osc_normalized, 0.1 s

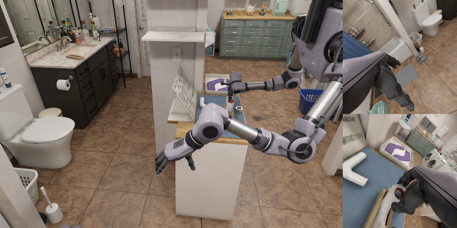R 314 -482 132, 1 0 -100, -12 -99 -1, 47, tips 14 16 124, 23 79 125, 5 77 125, -12 43 56, -28 40 51. L 593 425 331, 0 0 -100, -100 0 0, 96, tips 15 12 123, 26 -105 124, 5 -106 125, -16 -106 122, -40 -102 103. Base. Camera 522 996 919, 12 -83 -54, -99 -14 -2

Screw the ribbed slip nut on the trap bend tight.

[-0.003, -0.002, -0.002, 0.005, 0.003, -0.306, 0.33, 0.000, 0.000, 0.000, 0.000, 0.000, 0.000, 0.000, 0.000, 0.000, 0.000, 0.000, 0.000, 0.000, 0.000, 0.000, 0.000, 0.000, 0.000, 0.000, 0.000, 0.000, -1.00, 0.000, 0.000, 0.000, 0.000, 0.000, 0.000, 0.000, 0.000, 0.000, 0.000, 0.000, 0.000, 0.000, 0.000, 0.000, 0.000, 0.000, 0.000]
